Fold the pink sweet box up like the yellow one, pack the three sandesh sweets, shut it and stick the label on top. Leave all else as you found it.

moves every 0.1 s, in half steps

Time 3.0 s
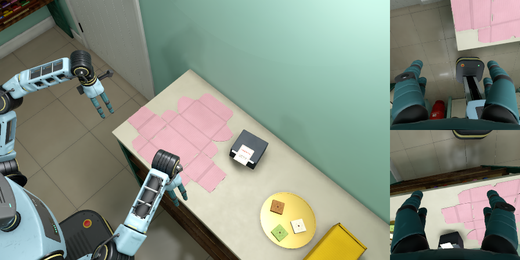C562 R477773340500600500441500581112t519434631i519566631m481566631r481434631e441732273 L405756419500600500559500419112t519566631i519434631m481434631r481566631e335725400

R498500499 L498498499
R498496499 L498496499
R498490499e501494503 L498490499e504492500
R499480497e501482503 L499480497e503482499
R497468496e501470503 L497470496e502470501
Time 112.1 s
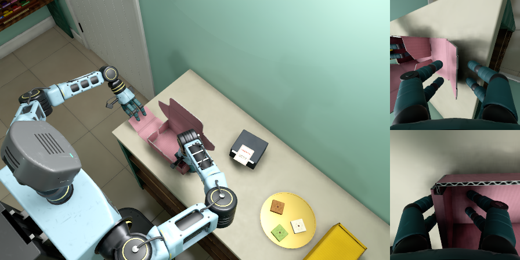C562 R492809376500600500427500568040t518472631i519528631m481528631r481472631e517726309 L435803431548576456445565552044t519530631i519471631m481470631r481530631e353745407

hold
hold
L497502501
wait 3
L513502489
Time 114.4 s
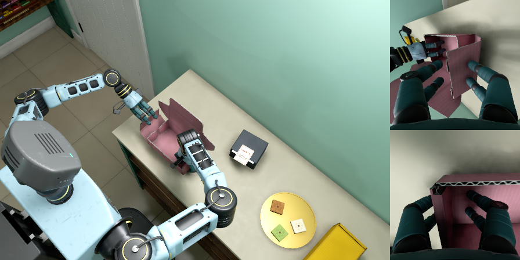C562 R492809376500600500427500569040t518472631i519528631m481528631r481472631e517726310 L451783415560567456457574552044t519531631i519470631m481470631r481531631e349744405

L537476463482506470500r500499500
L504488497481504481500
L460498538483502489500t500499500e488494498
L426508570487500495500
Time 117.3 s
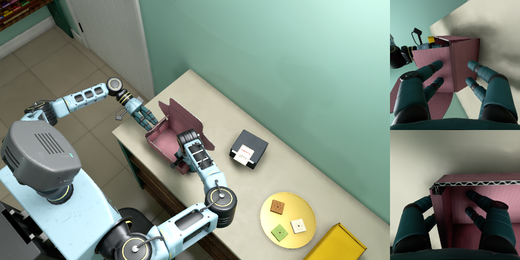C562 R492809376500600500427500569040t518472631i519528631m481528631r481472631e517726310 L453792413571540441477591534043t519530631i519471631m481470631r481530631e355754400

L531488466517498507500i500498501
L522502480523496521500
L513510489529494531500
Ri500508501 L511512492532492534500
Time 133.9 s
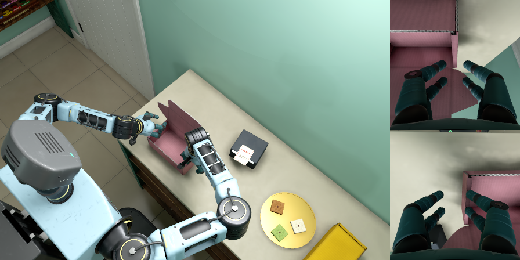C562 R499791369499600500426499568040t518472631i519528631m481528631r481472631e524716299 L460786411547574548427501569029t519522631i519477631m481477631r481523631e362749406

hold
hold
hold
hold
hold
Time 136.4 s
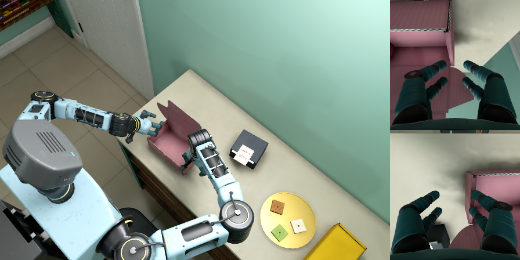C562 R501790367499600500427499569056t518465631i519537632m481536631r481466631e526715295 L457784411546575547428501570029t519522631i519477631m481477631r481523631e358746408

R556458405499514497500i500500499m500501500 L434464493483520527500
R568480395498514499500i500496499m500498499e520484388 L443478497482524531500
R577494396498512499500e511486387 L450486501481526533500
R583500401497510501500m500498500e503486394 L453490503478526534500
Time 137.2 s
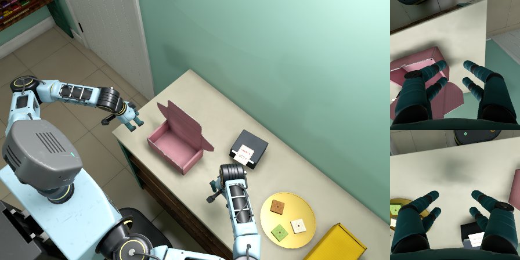C562 R529784334500600500436500577058t518463631i519537631m481537631r481464631e528711259 L437777410523596516453497588029t519522631i519477631m481477631r481523631e349732412

R593500411500506500500 L455492504481526533500
R593500411 L455494504478526534500
R592500410499506497500 L458494503482522531500
R592500410498506499500 L472496501487514520500
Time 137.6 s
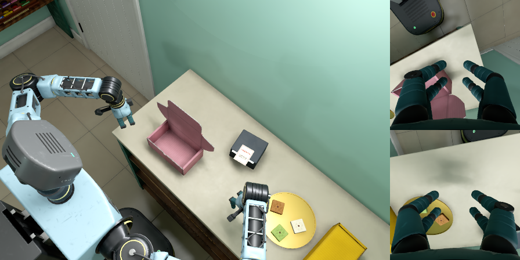C562 R545784318499600500439499579058t518463631i519537631m481537631r481464631e524710247 L429776410505600502467500594029t519522631i519477631m481477631r481523631e350730413

R591498412
R593498413498506499500 L496500500498502504500
R593498413
R593500413499506497500
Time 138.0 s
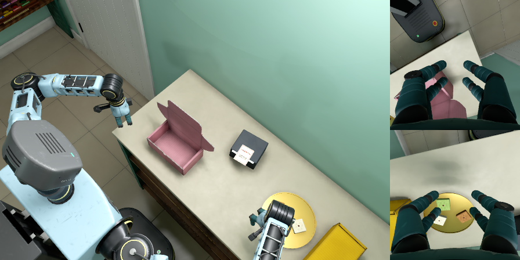C562 R560784305499600500441500581058t518463631i519537631m481537631r481464631e522710241 L427775410501600499470501595029t519522631i519477631m481477631r481523631e351730414

R582500421
R552498448
R524498476
hold
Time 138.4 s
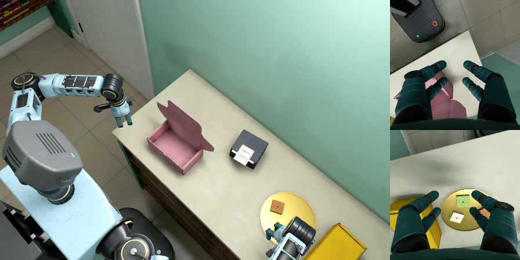C562 R573784293499600500443500582058t518463631i519537631m481537631r481464631e521710239 L428775410501600499470501595029t519522631i519477631m481477631r481523631e351730414

hold
hold
hold
hold
R496498500 L496498498
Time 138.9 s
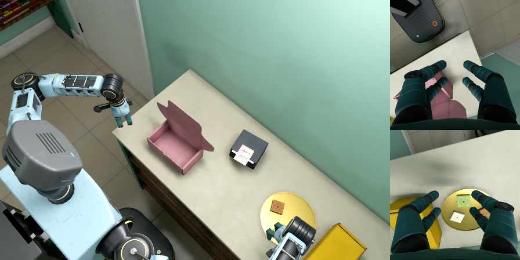C562 R573784293500600499443500582058t518463631i519537631m481537631r481464631e521710240 L427775410501600499470501595029t519522631i519477631m481477631r481523631e351730414

R494496499 L494498499
hold
hold
hold
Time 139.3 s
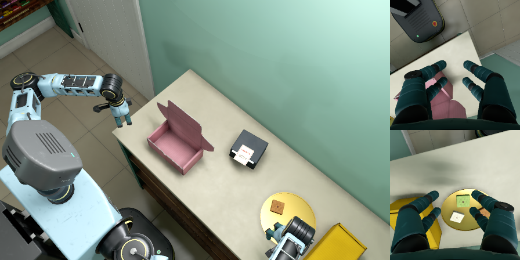C562 R572784293500600499443500582058t518463631i519537631m481537631r481464631e521710239 L427775410501600499470501595029t519522631i519477631m481477631r481523631e350730414

L498500499
hold
B502498504
B506493515
B512486528
B514484532
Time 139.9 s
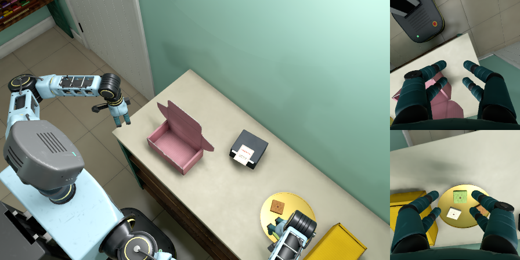C562 R575783299500600500440501580058t518463631i519537631m481537631r481464631e527710244 L425775411501600499466501594029t519522631i519477631m481477631r481523631e350730411

B510489522
hold
hold
hold
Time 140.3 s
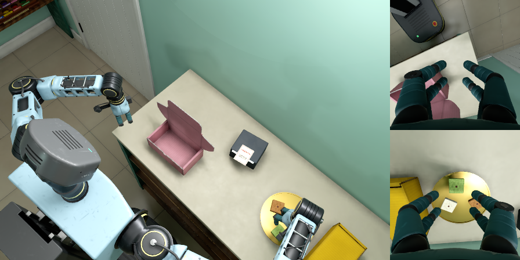C562 R581785306500600499436500577058t518463631i519537631m481537631r481464631e532710248 L427775412500600499462501593029t519522631i519477631m481477631r481523631e349729409

hold
hold
hold
R500500500
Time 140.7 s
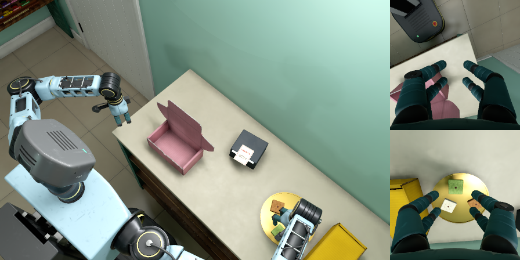C562 R580784306500600499437500577058t518463631i519537631m481537631r481464631e532710249 L426775412501600499462501593029t519522631i519477631m481477631r481523631e349730409

hold
hold
hold
hold
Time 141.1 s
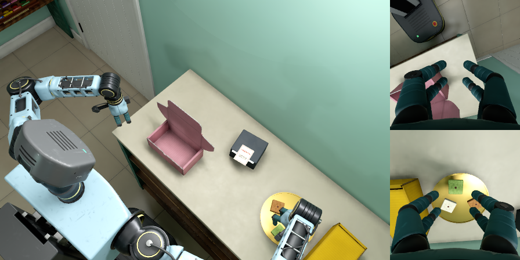C562 R580784306500600499437500577058t518463631i519537631m481537631r481464631e532710248 L425775411501600499462501593029t519522631i519477631m481477631r481523631e349730409

R498506499
R496540498
R494578499
R493608501
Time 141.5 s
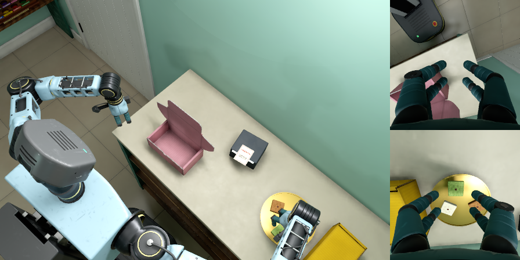C562 R580788306500600499437500577058t518463631i519537631m481537631r481464631e533711250 L426775412501600499462501593029t519522631i519477631m481477631r481523631e349730409

R495614502
R496590500
R496558498
R496526498
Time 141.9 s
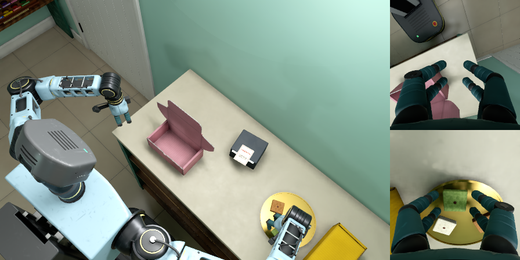C562 R579807306500600499437500577058t518463631i519537631m481537631r481464631e535716255 L426775412501600499462501593029t519522631i519477631m481477631r481523631e349730409

hold
hold
R498502499
hold
Rt500505500i500495500m500495500r500505500
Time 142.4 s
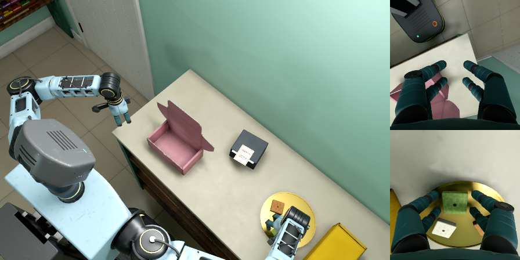C562 R579808306500600499436501577058t518463631i519537631m481537631r481464631e535716255 L426775412501600499462501593029t519522631i519477631m481477631r481523631e349730409

hold
Rt500505500i500495500m500495500r500505500
Rt500505500i500495500m500495500r500505500
R497500501t500505500i500495500m500495500r500505500
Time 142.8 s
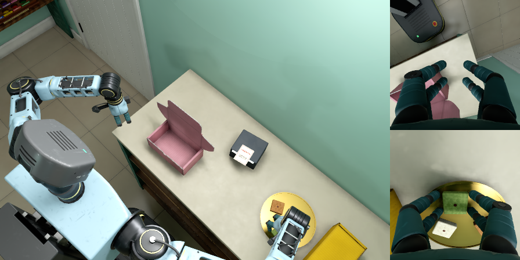C562 R579808306500600499436501577051t518466631i519533631m481532631r481468631e535716255 L426775411501600499462501593029t519522631i519477631m481477631r481523631e349730409

Rt500505500i500495500m500495500r500501500
Rt500505500i500501500m500500499r500499500
Rt500501500i500498500m500497499r500503500
R498500499502500501500t500502500i500494499m500494499r500507499
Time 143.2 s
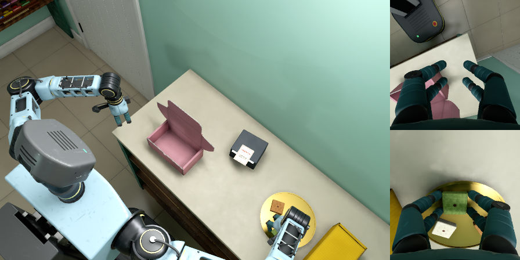C562 R579808306500600499436501577045t518469631i519531631m481531631r481468631e535716255 L426775412501600499462501593029t519522631i519477631m481477631r481523631e349730409

Rm500493499
hold
Ri500495499m500495499
Rt500503499
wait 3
R498494499
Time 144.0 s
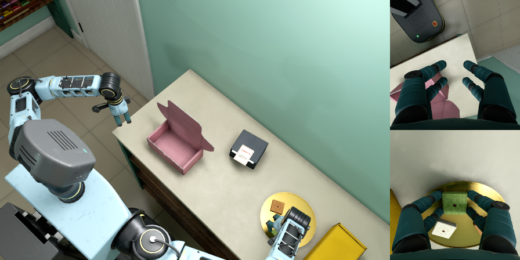C562 R579808306500600500436500577043t518470631i519529631m481529631r481470631e535716255 L426775412501600499462501593029t519522631i519477631m481477631r481523631e349730409

R496476498
R496450500
R488416505501498498500
R479394514504496497500
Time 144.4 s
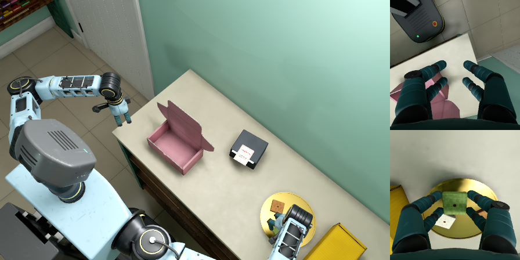C562 R578799307500600500436500577043t518470631i519529631m481529631r481470631e534714252 L426775412501600499462501593029t519522631i519477631m481477631r481523631e349730409

R455398531505496496500
R430420547505496496500
R409450563505496496500
R400476572505496496500
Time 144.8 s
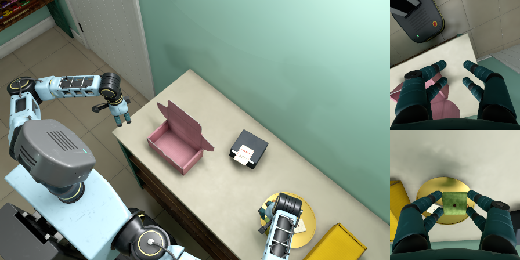C562 R567786315504600503434500575043t518470631i519529631m481529631r481470631e532711247 L426775411501600499462501593029t519522631i519477631m481477631r481523631e349730409

R392490577505496496500
R390496578504496497500
R390496578505496498500e519502541
R391498576505496498500
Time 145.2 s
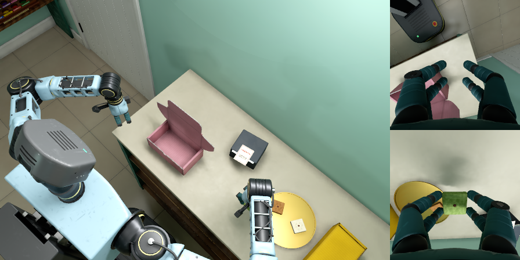C562 R548785328506600505433500574043t518470631i519529631m481529631r481470631e533712251 L426775412501600499462501593029t519522631i519477631m481477631r481523631e349730409

R392496577506494497500
R392496574505494496500
R391496576505496496500
R391496576506496497500e518510588
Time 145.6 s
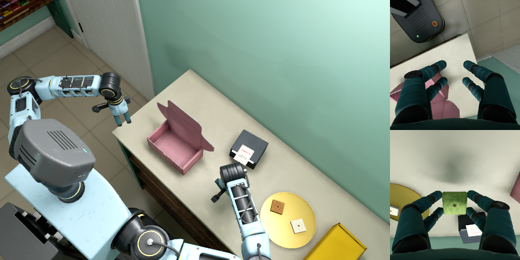C562 R530785342509599508431501572043t518470631i519529631m481529631r481470631e537713262 L426775412501600499462501593029t519522631i519477631m481477631r481523631e349730409

R392498577506496497500
R396498579506496497500
R397498582506494497500
R399498583506494497500
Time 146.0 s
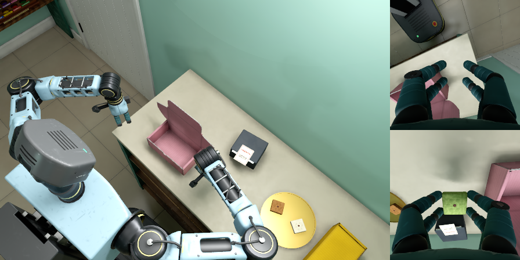C562 R512784356512599512429500570043t518470631i519529631m481529631r481470631e539715280 L426775412501600499462501593029t519522631i519477631m481477631r481523631e349730409

R399498583506494497500e482510621
R400498584507494495500e470512624
R407500589e462508620
R415500595506496497500e451514616
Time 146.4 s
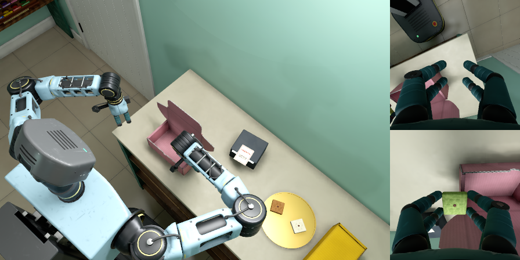C562 R495784372514598515427500568043t518470631i519529631m481529631r481470631e534717301 L425775412501600499462501593029t519522631i519477631m481477631r481523631e349730409

R426504604506496497500e442514612
R437508609
R446524605504496497500
R452538592
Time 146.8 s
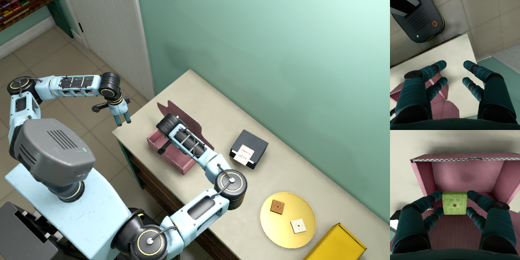C562 R485786388516597516426501567043t518470631i519529631m481529631r481470631e523720320 L425775412501600499462501593029t519522631i519477631m481477631r481523631e349730409

R467534559
hold
R500506504504500500500
R504500497
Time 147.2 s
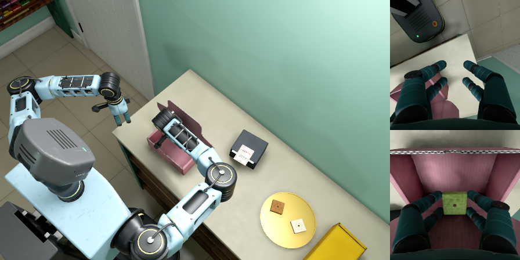C562 R481791396516597517425500566043t518470631i519529631m481529631r481470631e517723326 L425775412501600499462501593029t519522631i519477631m481477631r481523631e349730409

hold
R501504498
R501526498
R504552497
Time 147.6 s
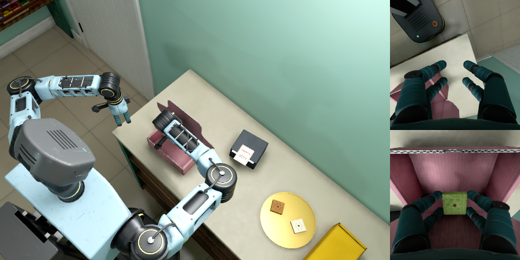C562 R481793396516597518425500566043t518470631i519529631m481529631r481470631e517723326 L425775412501600499462501593029t519522631i519477631m481477631r481523631e349730409

R505572496
R504576497
R502564496
R500546496
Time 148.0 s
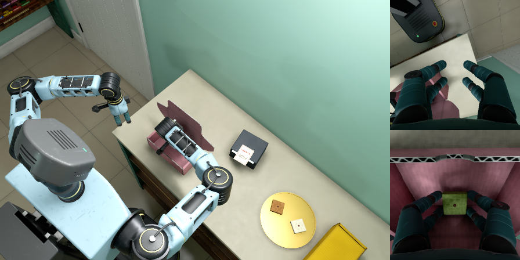C562 R481805396516597518425500566043t518470631i519529631m481529631r481470631e515730326 L425775412501600499462501593029t519522631i519477631m481477631r481523631e349730409

R499524497e495504502
hold
hold
hold
hold
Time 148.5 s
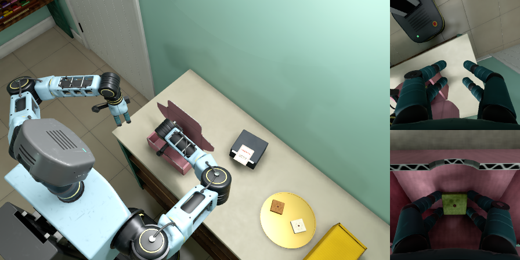C562 R481807396516597518425500566043t518470630i519529631m481529631r481470631e514730326 L425775412501600499462501593029t519522631i519477631m481477631r481523631e349730409

R501500498
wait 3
Rt500501500i500498500m500497500r500503500
Rt500501500i500499500m500499500r500501500
Rt500498500i500502500m500502500r500498500
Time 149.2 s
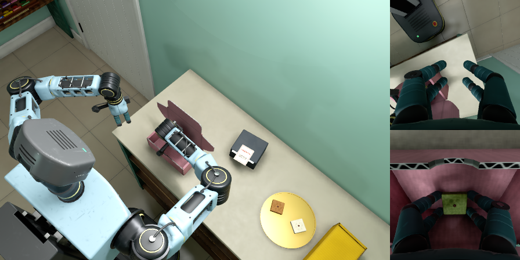C562 R481807396516597518425500566044t518469630i519529631m481530631r481469631e514730326 L425775412501600499462501593029t519522631i519477631m481477631r481523631e349730409

Rt500496500i500504500m500504500r500496500
hold
Rr500498500
hold
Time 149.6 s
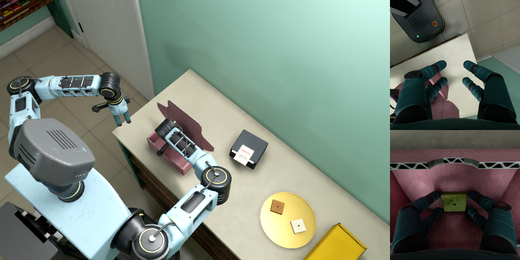C562 R481807396516597518425500566050t518466630i519532630m481533631r481466631e514730326 L425775412501600499462501593029t519522631i519477631m481477631r481523631e349730409

Ri500502500
Ri500502500
Rt500499500i500502500
R500492496
